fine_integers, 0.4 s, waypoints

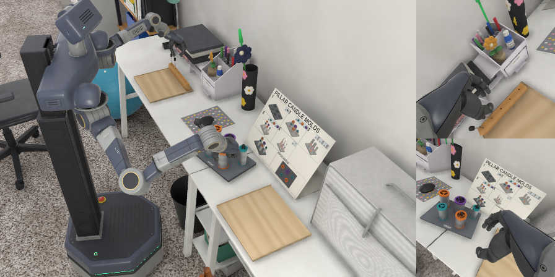R 553 -267 202, -13 22 -97, 87 50 0, 48, tips 15 15 124, 24 78 125, 7 79 125, -10 40 66, -22 40 59. L 420 603 186, 0 0 -100, -100 -7 0, 22, tips 15 -29 124, 23 -65 125, 6 -65 126, -10 -40 66, -21 -39 60. Base. Camera 376 -1467 1323, 8 76 -65, 99 -11 -1
55330,-26651,20246,-14530,-25219,-1874,4779,1496,1542,12425,2376,7765,12504,684,7876,12550,-972,4037,6564,-2156,3956,5901,42049,60295,18561,23025,-21367,77,2168,1517,-2857,12419,2350,-6507,12527,610,-6543,12559,-983,-4040,6629,-2133,-3889,5974,0,0,0

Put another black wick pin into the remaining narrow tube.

55339,-26633,20255,-14529,-25217,-1874,4762,1488,1573,12423,2373,7744,12501,680,7882,12546,-978,4046,6521,-2140,3957,5905,40382,67246,17670,24109,-20136,46,2175,1529,-2825,12426,2364,-6496,12456,608,-6536,12561,-985,-4038,6685,-2099,-3869,6017,0,-20,2
